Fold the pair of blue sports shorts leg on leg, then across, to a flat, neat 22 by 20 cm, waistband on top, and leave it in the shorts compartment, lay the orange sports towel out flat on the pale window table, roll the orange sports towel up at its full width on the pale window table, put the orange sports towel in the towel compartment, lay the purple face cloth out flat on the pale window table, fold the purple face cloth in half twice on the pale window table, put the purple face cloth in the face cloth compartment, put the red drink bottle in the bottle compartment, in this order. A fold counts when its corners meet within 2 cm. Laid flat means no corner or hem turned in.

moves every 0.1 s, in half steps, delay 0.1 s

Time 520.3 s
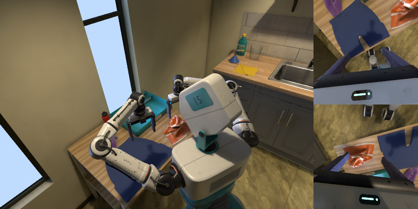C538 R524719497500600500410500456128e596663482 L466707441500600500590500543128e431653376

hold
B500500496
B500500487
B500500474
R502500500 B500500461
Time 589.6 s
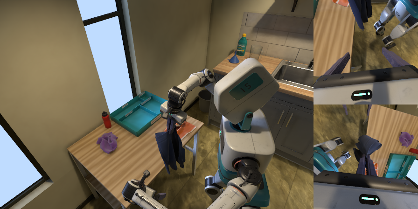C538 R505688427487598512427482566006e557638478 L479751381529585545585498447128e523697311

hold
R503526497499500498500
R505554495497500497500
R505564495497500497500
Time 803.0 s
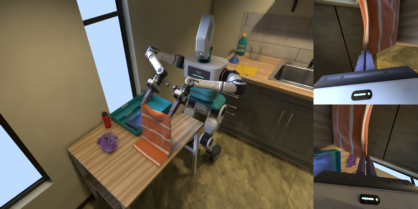C538 R462702507444555438463417458006e480657622 L506702469444555438537583541004e616670494

R536550541513500487500 L536552539513500487500
R536552541515500487500 L536552541516500485500
R536552541517500488500 L536552541518500486500
R536552541518500486500 L536552539518500486500
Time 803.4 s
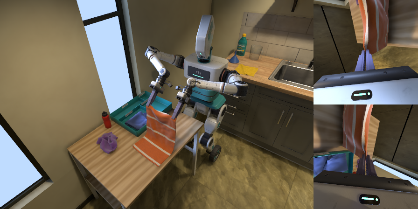C538 R471715518451567445455426450006e478657624 L515715480451567445545574550004e619672493

R536552539516500485500 L536552539516500485500
R536552539516500485500 L536552541516500485500
R536552541516500485500e498504500 L536552541516500485500e502506499
R536554541516500485500 L536552539518500486500e502506499
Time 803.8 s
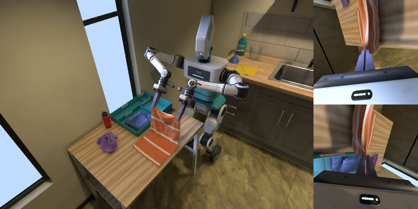C538 R479727527459578454448438441006e477659625 L523727489459578454552562559004e620675492

R534552541518500486500 L536552539518500486500
R534552541518500486500 L536554541516500485500
R536552539516500485500 L536554539516500483500
R536552541518500484500 L536552541518500484500
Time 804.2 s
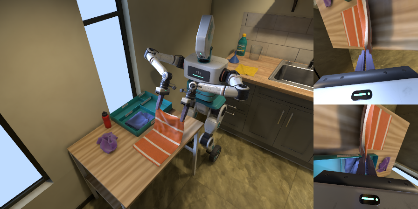C538 R487738536468588464442452434006e476661625 L531739498467587464558549565004e621678491

R536554541520500484500 L536552541521500482500
R538554542521500482500 L538554542521500482500
R538554542521500482500 L538554542521500482500
R538554542521500482500 L538554542521500482500e494520499
